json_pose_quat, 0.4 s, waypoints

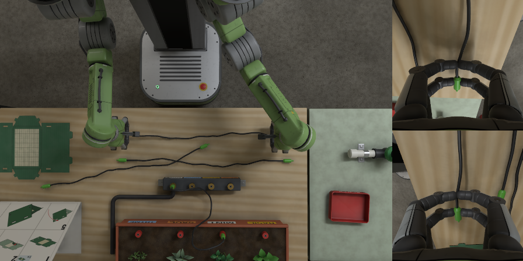R 411 -165 28, 1 2 -100, 100 -3 1, 0, tips 18 -8 130, 18 6 130, -18 11 128, -18 -12 129. L 418 395 25, 1 -1 -100, -100 -2 -1, 0, tips 18 7 130, 18 -7 130, -18 -12 129, -18 11 128. Base. Camera 420 132 1183, -2 -2 -100, 0 100 -2
{"right": {"position": [0.411, -0.165, 0.028], "rotation": [0.003, -0.716, -0.698, -0.013], "gripper": 0.000, "thumb": [0.018, -0.008, 0.130], "index": [0.018, 0.006, 0.130], "middle": [-0.018, 0.011, 0.128], "ring": [-0.018, -0.012, 0.129]}, "left": {"position": [0.418, 0.395, 0.025], "rotation": [0.002, 0.712, -0.702, 0.006], "gripper": 0.000, "thumb": [0.018, 0.007, 0.130], "index": [0.018, -0.007, 0.130], "middle": [-0.018, -0.012, 0.129], "ring": [-0.018, 0.011, 0.128]}, "base": [0.000, 0.000, 0.000]}

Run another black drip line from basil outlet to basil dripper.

{"right": {"position": [0.416, -0.138, 0.100], "rotation": [0.027, -0.755, -0.647, -0.107], "thumb": [0.018, 0.009, 0.117], "index": [0.018, -0.020, 0.109], "middle": [-0.018, -0.012, 0.111], "ring": [-0.018, 0.013, 0.111]}, "left": {"position": [0.415, 0.406, 0.075], "rotation": [0.021, 0.773, -0.630, 0.070], "thumb": [0.018, -0.010, 0.117], "index": [0.018, 0.019, 0.110], "middle": [-0.018, 0.012, 0.111], "ring": [-0.018, -0.012, 0.112]}}
